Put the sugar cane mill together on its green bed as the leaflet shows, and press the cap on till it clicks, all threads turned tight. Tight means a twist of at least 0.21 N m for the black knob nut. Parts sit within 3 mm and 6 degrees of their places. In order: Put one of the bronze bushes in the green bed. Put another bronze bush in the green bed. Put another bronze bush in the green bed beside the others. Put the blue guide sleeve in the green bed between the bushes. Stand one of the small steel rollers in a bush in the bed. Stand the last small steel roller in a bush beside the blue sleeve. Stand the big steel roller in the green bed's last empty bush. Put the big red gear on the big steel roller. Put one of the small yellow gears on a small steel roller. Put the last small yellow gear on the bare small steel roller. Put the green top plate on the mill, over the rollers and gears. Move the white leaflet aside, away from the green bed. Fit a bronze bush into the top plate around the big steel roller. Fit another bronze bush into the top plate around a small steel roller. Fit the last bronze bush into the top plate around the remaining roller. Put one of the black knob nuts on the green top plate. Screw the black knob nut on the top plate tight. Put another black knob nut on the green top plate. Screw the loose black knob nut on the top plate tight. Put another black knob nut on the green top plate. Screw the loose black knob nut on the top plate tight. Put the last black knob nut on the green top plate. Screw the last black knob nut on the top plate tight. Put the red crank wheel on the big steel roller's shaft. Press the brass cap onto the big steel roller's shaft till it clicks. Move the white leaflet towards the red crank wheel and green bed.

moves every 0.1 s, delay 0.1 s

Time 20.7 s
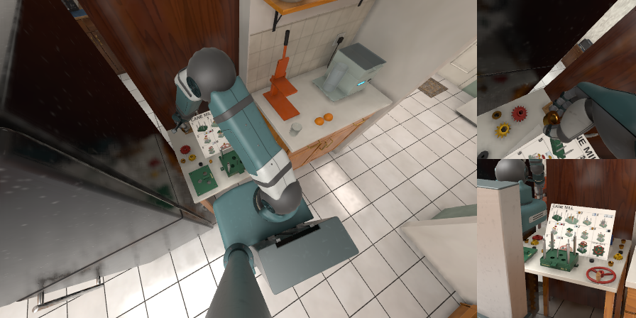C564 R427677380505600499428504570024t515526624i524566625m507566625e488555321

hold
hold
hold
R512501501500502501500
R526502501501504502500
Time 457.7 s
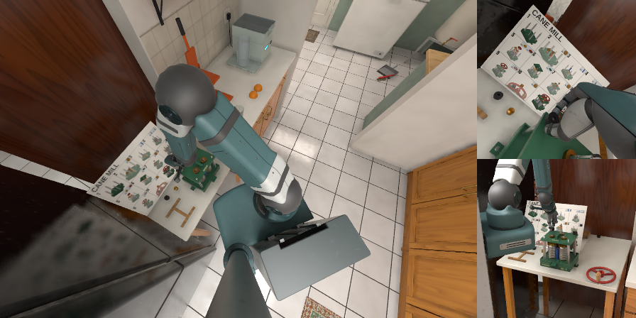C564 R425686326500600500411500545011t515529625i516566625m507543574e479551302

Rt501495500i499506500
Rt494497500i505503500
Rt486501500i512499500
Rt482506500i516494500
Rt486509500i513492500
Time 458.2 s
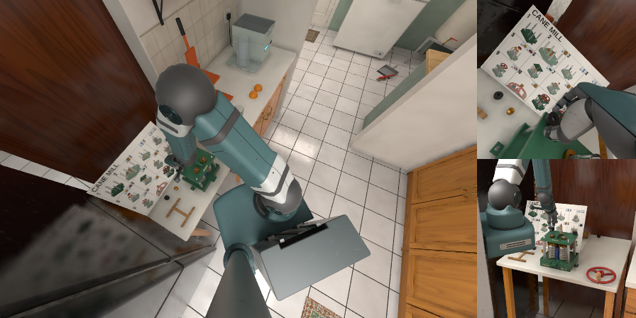C564 R425686326500600500411500545017t508524625i523570625m507543574e479551302

Rt495510500i505491499
Rt505512499i497488498
Rt510514498i493487496
Rt511508499i494491497
Rt511507499
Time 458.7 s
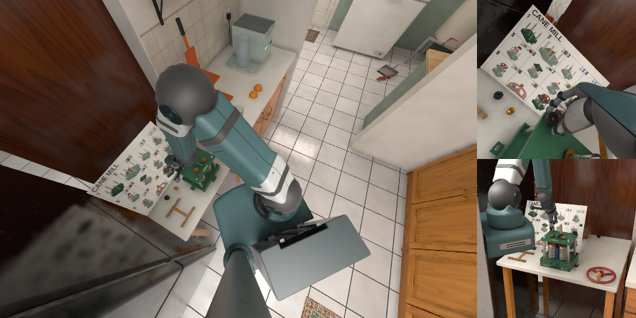C564 R425686326500600500411500546001t501535625i529559625m507543574e479551302

Rt511507499i494493497
Rt512508498i494493497
Rt513508498i493493497
Rt513509497i493492497
Rt513511496i493491496
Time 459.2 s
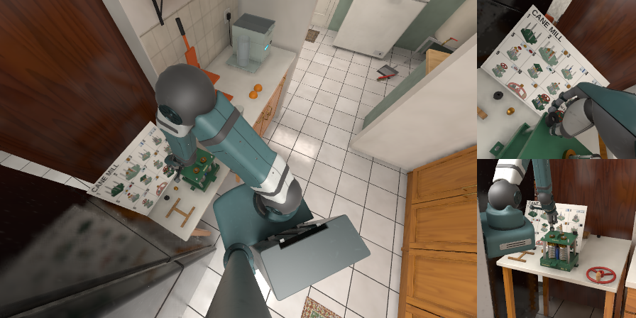C564 R425686326500600500411500545006t505531625i525562625m507543574e479551302

Rt512512496i494490496
Rt511513496i497489497
Rt505499500i497502500
Rt503496500i499505501
R500500500t501495500i499506500
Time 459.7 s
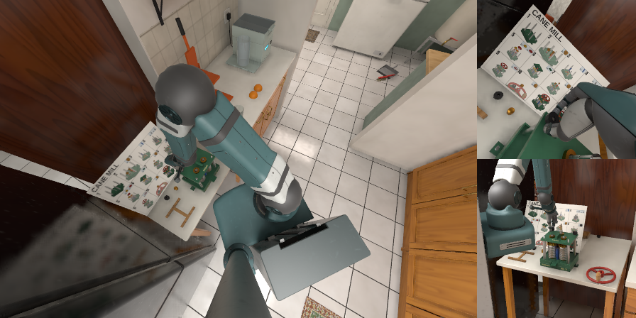C564 R425686326500600500411500545012t516528625i515566625m507543574e479551302

Rt496497500i502504500
Rt489500500i509500500
Rt483505500i515495500
Rt484508500i516492500
Rt491509499i509492499
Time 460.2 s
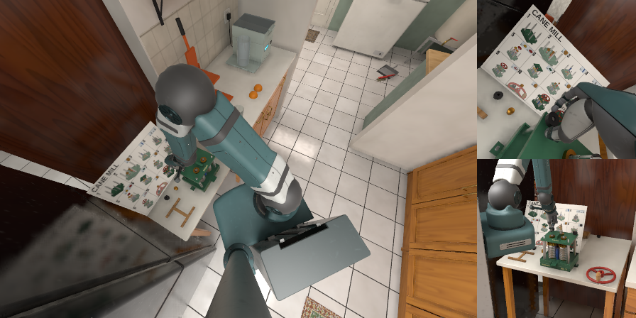C564 R425686326500600500411500545017t507525625i523570626m507543574e479551303

Rt501511499i500490498
Rt509513499i494487497
Rt510512499i493487497
Rt511507500i495493498
Rt511507499i494494497
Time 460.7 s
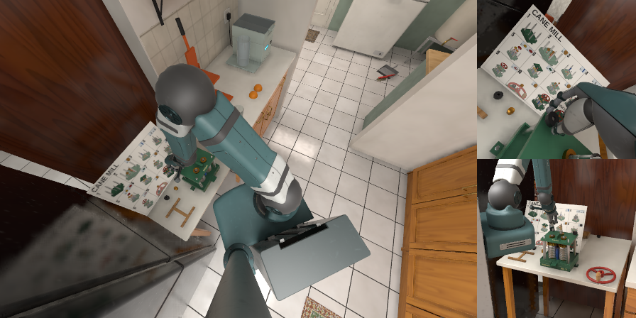C564 R425686326500600500411500546000t501535625i530558625m507543574e479551303

Rt512507499i494494497
Rt512508498i493493497
Rt512509497i493493497
Rt513510496i493492496
Rt512511496i494491497
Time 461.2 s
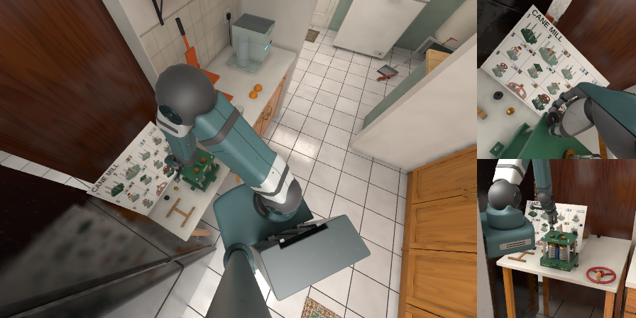C564 R425686326500600500411500545007t506531625i523562625m507543574e479551303

Rt511512496
hold
Rt503497500i498504500
Rt502494500i498507500
Rt500494500i500506500
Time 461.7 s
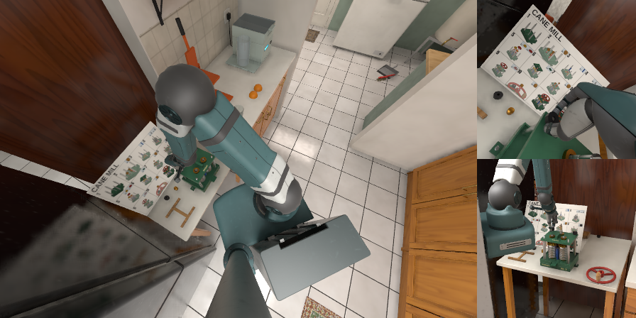C564 R425686326500600500411500545011t516529625i515565625m507543574e479551302

Rt493497500i507503500
Rt485502500i513498500
Rt482507500i516493500
Rt487509500i511492500
Rt497511499i503491499
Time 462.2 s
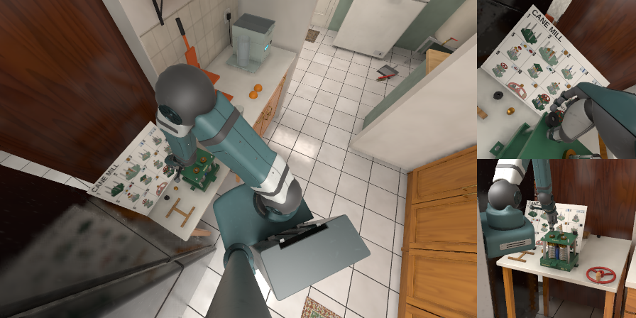C564 R425686326500600500411500545015t503525625i527568625m507543574e479551303

Rt507513499i496488498
Rt511514499i493487497
Rt511507500i495492498
Ri495493497
Rt511506499i494493497
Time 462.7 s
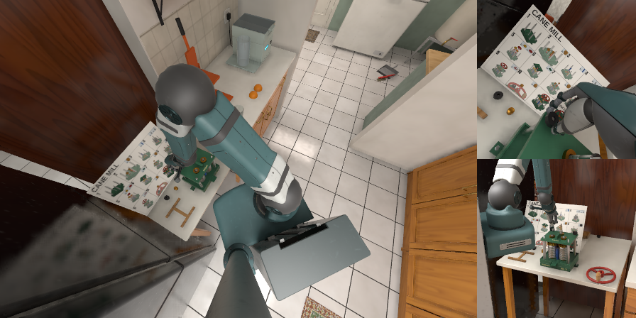C564 R425686326500600500411500546001t502535625i528559625m507543574e479551303

Rt512507498i494493497
Rt513508497i493493496
Rt513509496i493492496
Rt513510496i493491496
Rt512512496i495490497
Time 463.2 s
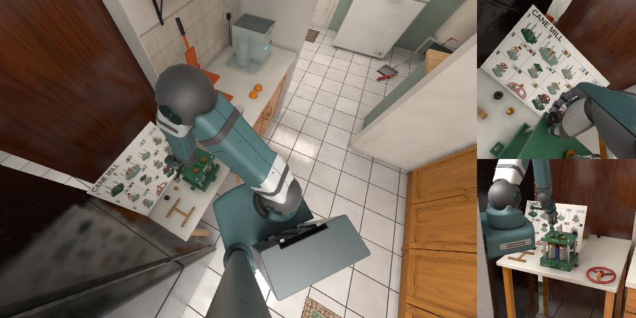C564 R425686326500600500411500545008t507530625i522563625m507543574e479551302

Rt510513496
Rt505499500i498503501
Rt503495500i499506500
Ri499506500
Rt496496500i504504500
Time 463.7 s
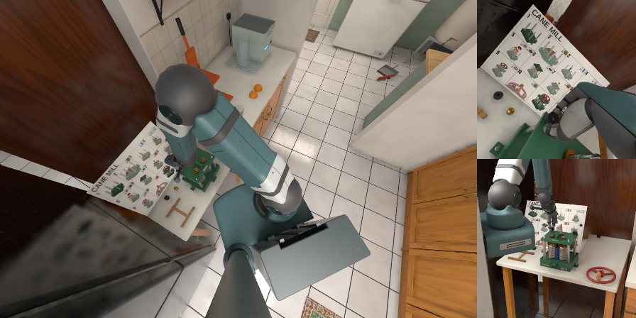C564 R425686326500600500411500545013t517527624i515567625m507543574e479551303

Rt488500500i511500500
Rt482505500i516495500
Rt484508500i515492500
Rt493510500i507491500
Rt503512499i498489498
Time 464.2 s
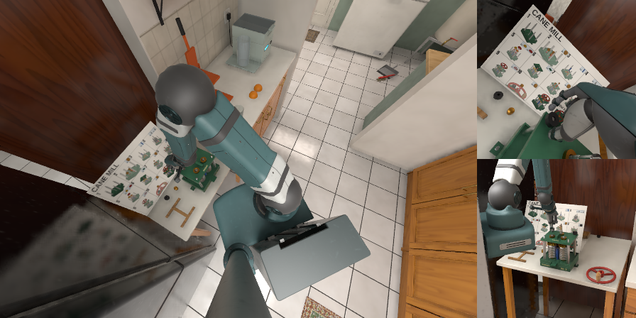C564 R425686326500600500411500545011t499528625i532565626m507543574e479551303

Rt510514499i493487497
Rt511509500i493490497
Rt511507499
Ri495493497
Rt511507498i494493497
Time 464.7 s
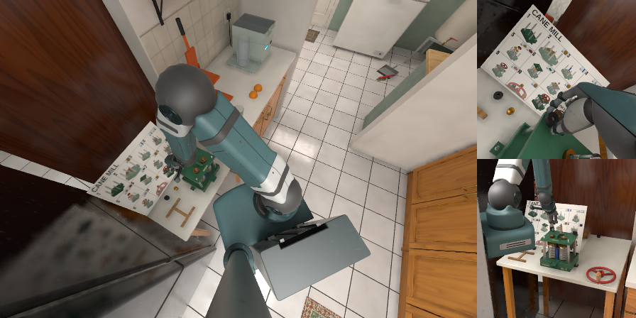C564 R425686326500600500411500546002t502534625i528560625m507543574e479551303

Rt512508497i493493496
Rt513509497i492492496
Rt513510496i493491496
Rt513512497i494490497
Rt511513496
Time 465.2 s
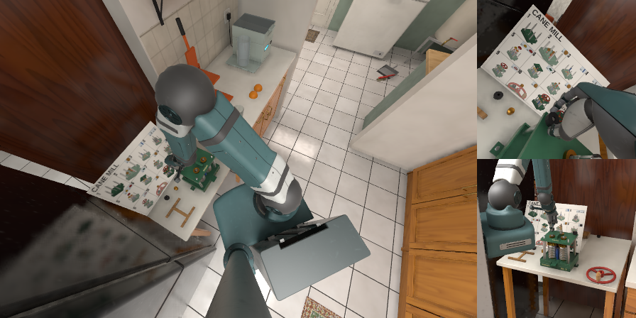C564 R425686326500600500411500545010t510529624i519565625m507543574e479551303

Rt506500500i497502500
Rt503497499i499504500
Rt502495500i499506500
Rt498496500i501504500
Rt491499500i508501500
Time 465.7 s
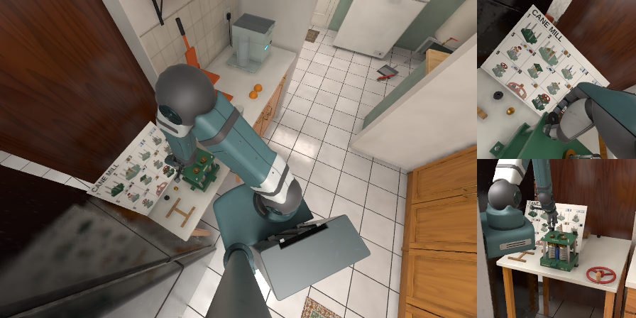C564 R425686326500600500411500545015t517526624i515569625m507543574e479551303

Rt484504500i514496500
Rt483508500i516493500
Rt489509500i510492500
Rt499511500i502490499
Rt508513499i495488497
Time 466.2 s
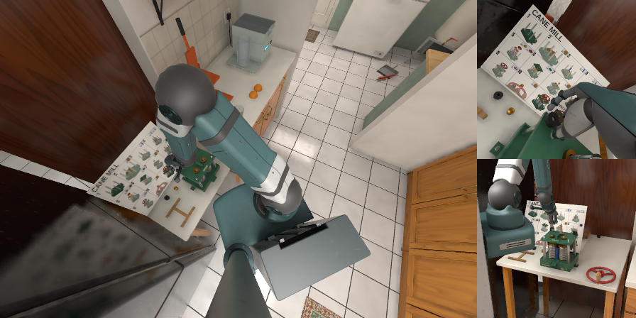C564 R425686326500600500411500545010t498529625i531565625m507543574e479551303

Rt511513498i493487496
Rt511507499i495492497
R500500500t511506499i495493497
Rt512506499i494494497
Rt512507498i493494497
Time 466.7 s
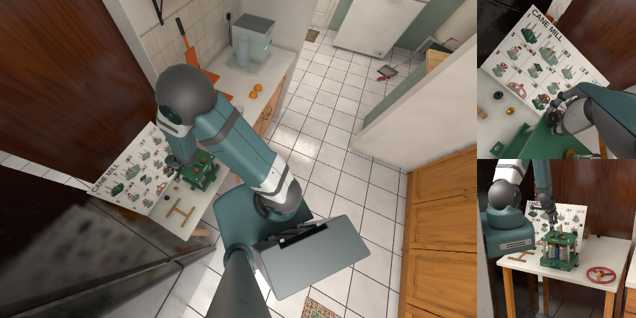C564 R425686326500600500411500546002t502534625i528559624m507543574e479551302

Rt513508497i493493497
Rt513509497i493492497
Rt512511497i494491497
Rt511512496
Rt509513496i498489497
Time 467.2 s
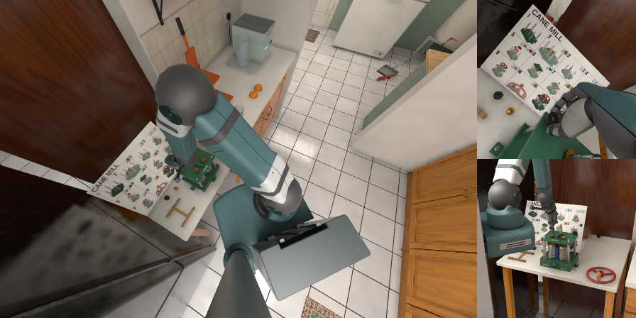C564 R425686326500600500411500545009t512529625i518564625m507543574e479551302

Rt504497499i498504500
Rt503494500i498506500
Rt501495500i499506500
Rt494497500i505504500
Rt486501500i512499500
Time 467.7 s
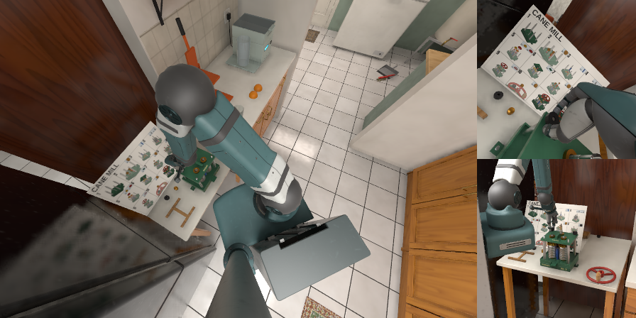C564 R425686326500600500411500545017t517524624i515570625m507543574e479551303

Rt482506500i516494500
Rt486509500i513492500
Rt495510500i505491500
Rt505512499i497489498
Rt510513499i493487497
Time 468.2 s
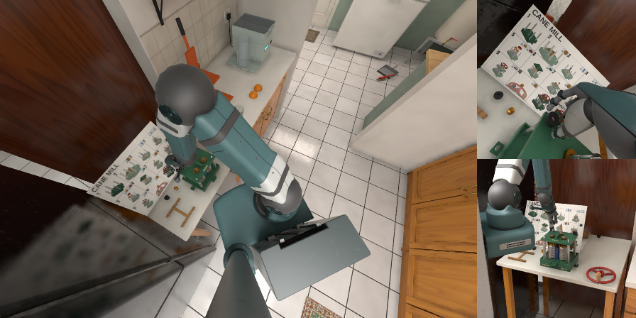C564 R425686326500600500411500546007t498531625i532563625m507543574e479551303

Rt511508499i494491497
hold
Rt511506499i495493497
Rt512507498i494493496
Rt513507498i493493497
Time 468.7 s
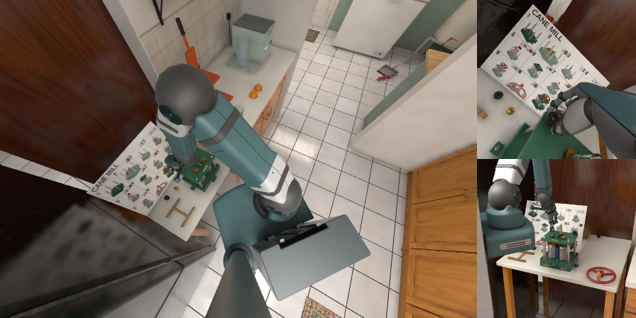C564 R425686326500600500411500545003t503534625i527560625m507543574e479551303

Rt513508497i493492497
Rt513510497i493491497
Rt512512496i494490496
Rt511513496i497489497
Rt505499500i497502500
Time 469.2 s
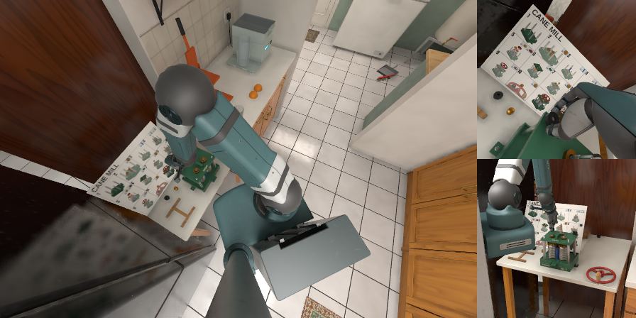C564 R425686326500600500411500545010t513529625i516565625m507543574e479551303

Rt503496500i499505500
Rt502494500i499506500
Rt497496500i502504500
Rt489499500i509501500
Rt483505500i515495500
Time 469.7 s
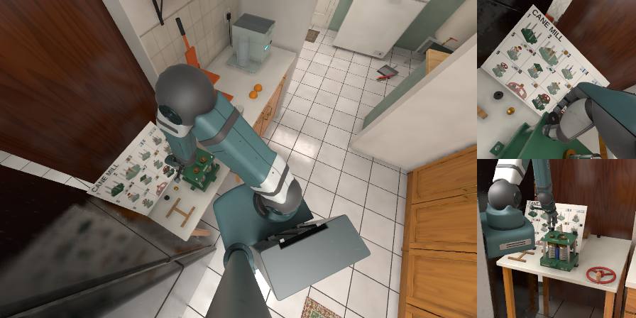C564 R425686326500600500411500545018t517524625i515571625m507543574e479551303

Rt483508500i515492500
Rt491509499i509491499
Rt501511499i500490498
Rt509513499i494488497
Rt510513499i493488497
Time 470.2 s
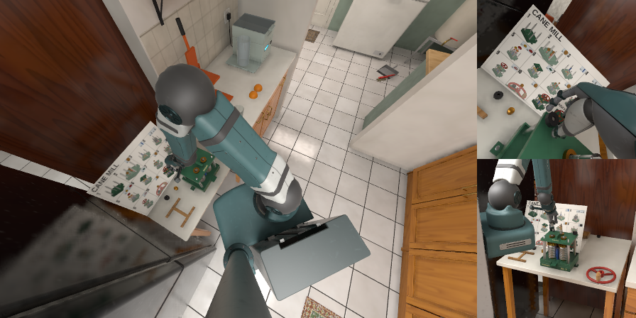C564 R425686326500600500411500546004t499533624i532561625m507543574e479551303

Rt511507500i495492498
Rt511507499i495492497
R500501500t512507498i494493497
Rt512507497i492493496
Rt513508497i492493496
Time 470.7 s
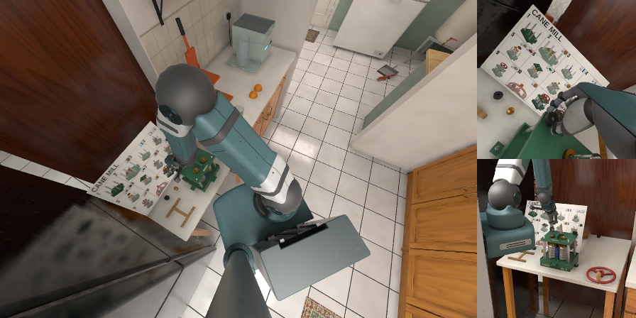C564 R425686326500600500411500546004t503533625i527561625m507543574e479551303

Rt514510497i493491497
Rt513511497i494490497
Rt512513496
hold
Rt503497500i498503500
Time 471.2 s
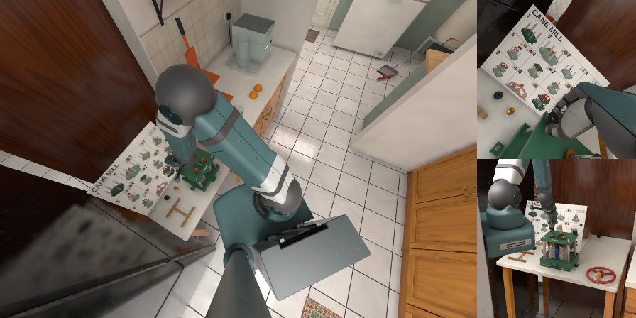C564 R425686326500600500411500545011t514529625i516565625m507543574e479551303

Rt502495500i499506500
Rt499495500
Rt492497500i506503500
Rt485502500i513498500
Rt482507500i516493500
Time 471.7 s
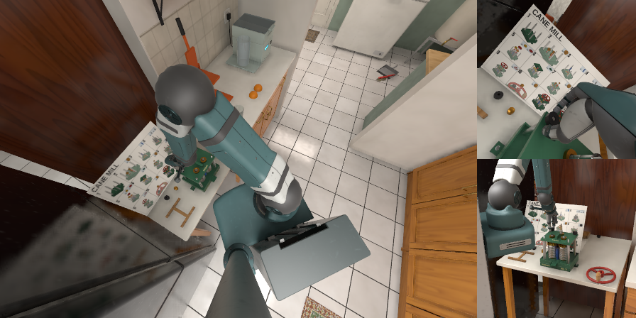C564 R425687326500600500411500545018t515524625i516571625m507543574e479551303

Rt488509500i512491500
Rt497511499i503490499
Rt507513499i496488498
Rt510513498i493487496
Rt511507500i494492498
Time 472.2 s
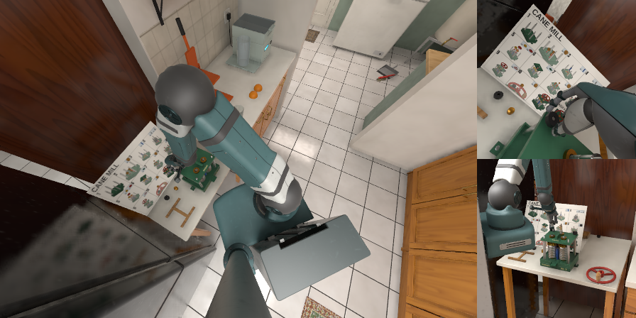C564 R425687326500600500411500546001t500535625i530559625m507543574e479551303

Rt511507499i494492497
Rt512507499i494493497
Rt512508498i494493497
Rt512509497i493492496
Rt513510496i493492496
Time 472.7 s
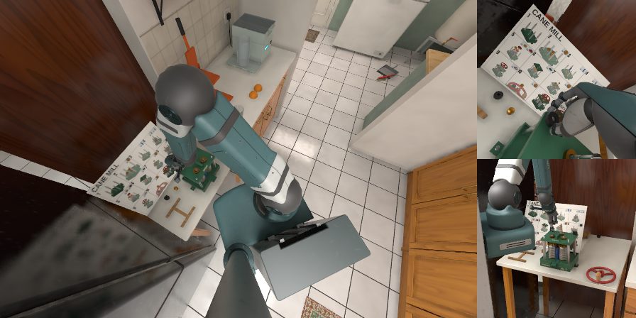C564 R425687326500600500411500545006t504532625i526562625m507543574e479551303

Rt512511496i493490496
Rt511512496
Ri498489497
Rt503498500i498503501
Rt502495500i499506501
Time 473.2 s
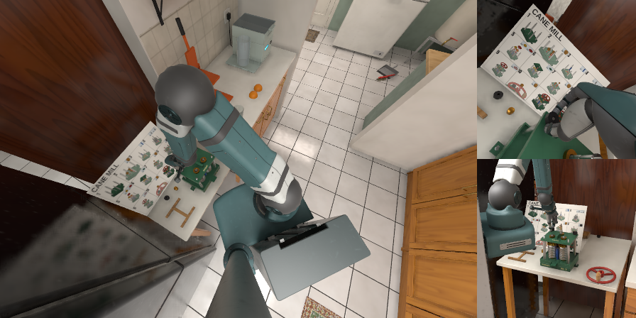C564 R425687326500600500411500545010t515529624i516565625m507543574e478551303

Rt501494500i499506500
Rt496496500i504504500
Rt488500500i511500500
Rt483506500i516495500
Rt484508500i514492500
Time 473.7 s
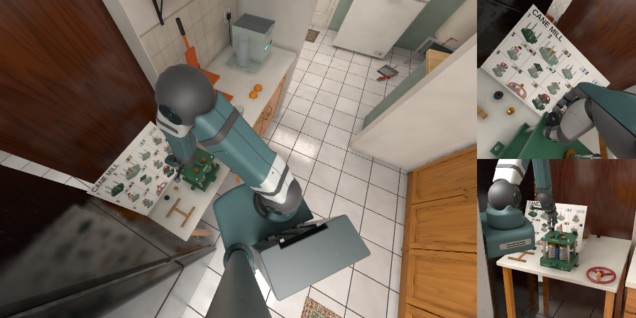C564 R425687326500600500411500545019t512523625i519571626m507543574e479551303

Rt493510500i507491499
Rt503512499i498489498
Rt510514499i493487497
Rt511509499i493490497
Rt510506500
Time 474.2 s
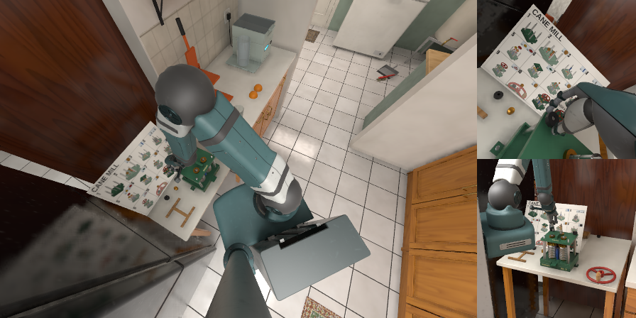C564 R425687326500600500411500546000t501536625i530558624m507543574e479551303

Rt511506499i495493497
Rt511507498i494493497
Rt512508497i493494496
Rt513509497i493493497
Rt513510497i494492497
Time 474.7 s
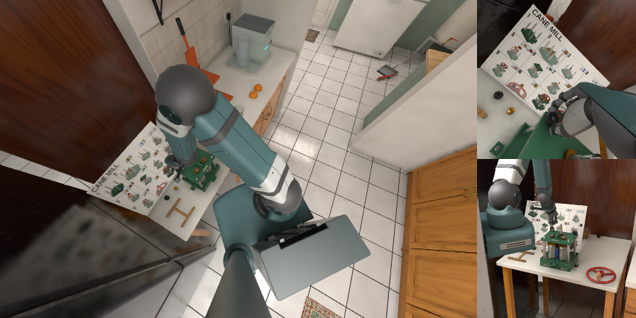C564 R425687326500600500411500545006t506531625i523562625m507543574e479551303

Rt512511496i495490497
Rt510512496
Rt505499500i496502500
Rt504496500i498505500
Rt503495500i498507500
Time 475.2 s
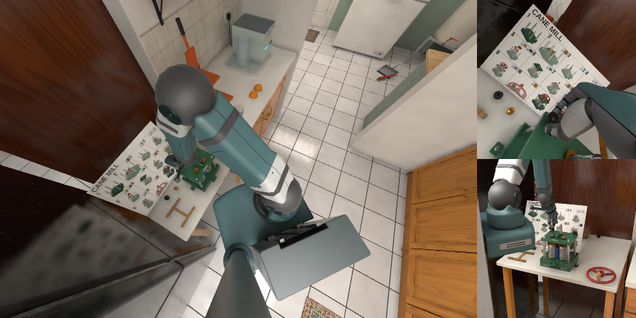C564 R425687326500600500411500545011t515528625i516565625m507543574e479551303

Rt499496500i501505500
Rt491498500i508502500
Rt484503500i515496500
Rt482508500i516492500
Rt489509500i510491500
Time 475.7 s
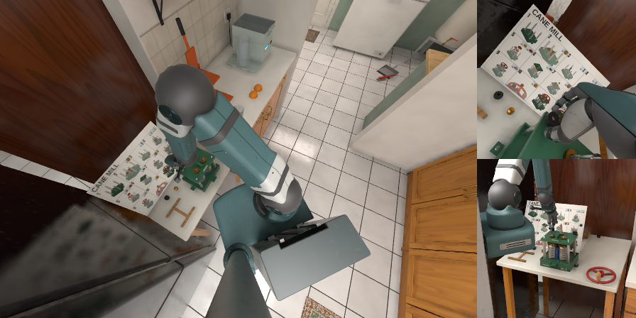C564 R425687326500600500411500545018t509524625i522570625m507543574e479551303

Rt499511499i501490499
Rt508513499i494488497
Rt510513498i492487496
Rt511507500i495492498
Rt510506499i495493497
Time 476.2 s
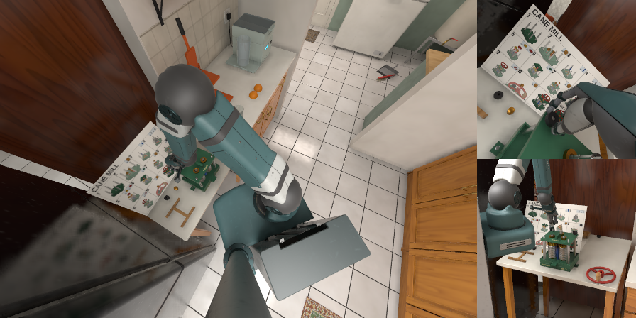C564 R425687326500600500411500546001t501536625i529559625m507543574e479551303

Rt511506499i494493497
Rt512507498i493493497
Rt513508497i493493496
Rt513510496i493492496
Rt513511496i494491496
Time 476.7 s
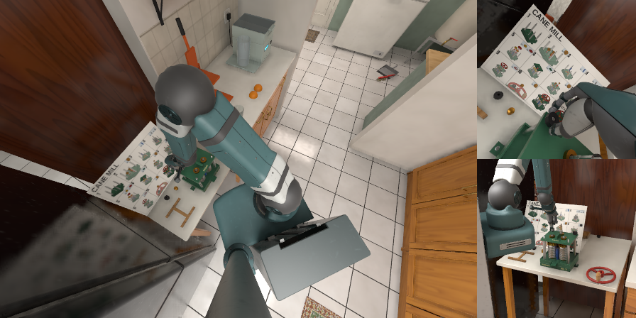C564 R425687326500600500411500545008t507530625i522563625m507543574e479551303

Rt511512496i496489497
Rt509513496
Rt504498500i498503501
Rt503495500i499506500
Rt500495500
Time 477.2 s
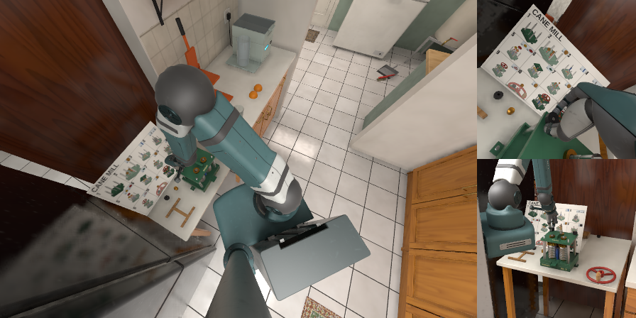C564 R425687326500600500411500545012t516528624i515567625m507543574e479551303

Rt494496500i505503500
Rt486501500i512499500
Rt482506500i516494500
Rt486509500i513492500
Rt495510500i505491499
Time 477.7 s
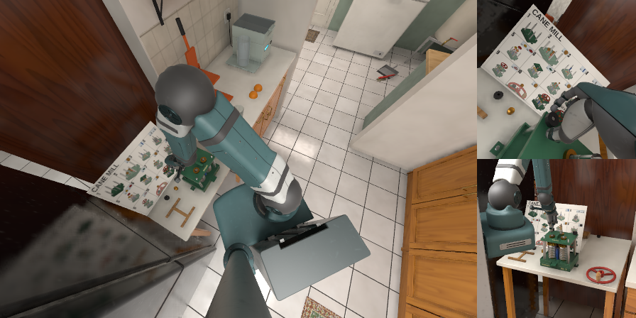C564 R425687326500600500411500545016t505525625i526569625m507543574e479551303

Rt505512499i497489498
Rt510514499i493487497
Rt511508500i494491498
Rt511507499
Ri494492497
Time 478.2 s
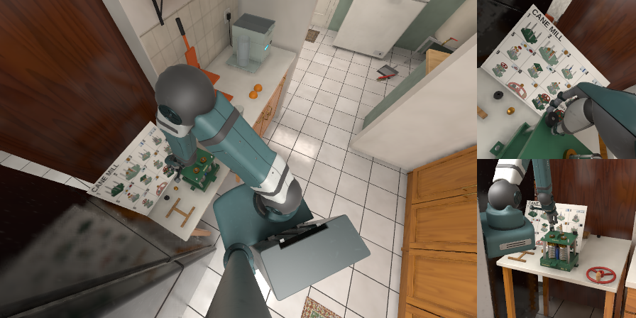C564 R425687326500600500411500546002t501534625i529560625m507543574e479551303

Rt512507498i494493496
Rt513508497i493492496
Rt513509497i493492496
Rt513511496i493491496
Rt512512496
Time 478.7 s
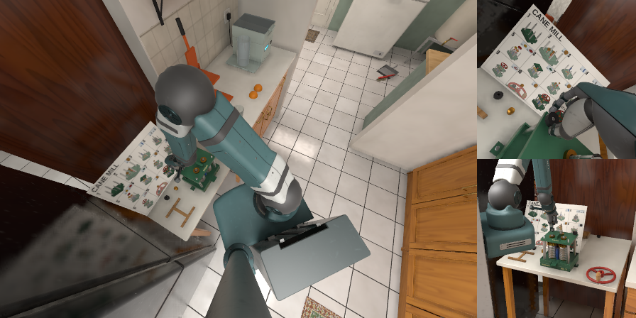C564 R425687326500600500411500545008t507530625i522564625m507543574e479551303

Rt511513496i497489497
Rt505499500i497502501
Rt503496500i498505501
Rt501495500i498505500
Rt496496500i502504500
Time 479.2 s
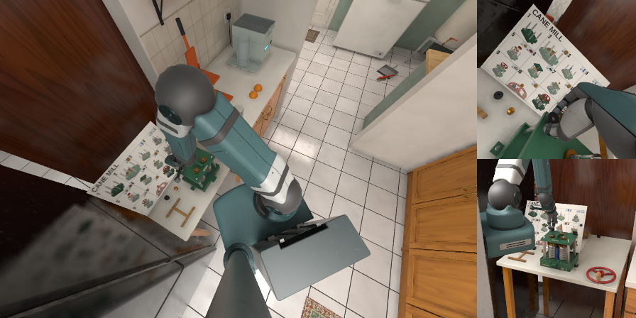C564 R425687326500600500411500545013t516527625i515568626m507543574e479551303

Rt489499500i509500500
Rt483504500i515496500
Rt484508500i516492500
Rt491509500i509491499
Rt501512499i500489498
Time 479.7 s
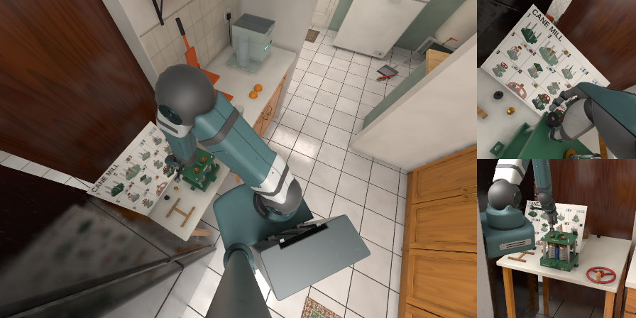C564 R425687326500600500411500546012t499528625i531566626m507543574e479551303

Rt509514499i493487497
Rt511513498i493488496
Rt511507499i494492497
Rt512506499
R500500501t513507499i494493497
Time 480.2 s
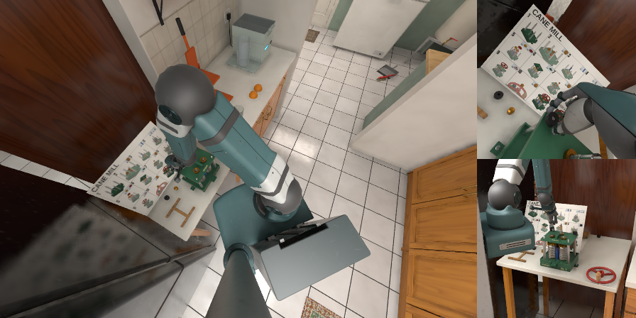C564 R425687326500600500411500545002t501534625i528560625m507543574e479551303

Rt513508498i494493497
Rt513509497i493492496
Rt512510496i493491496
Rt512512496i494490496
Ri496489497
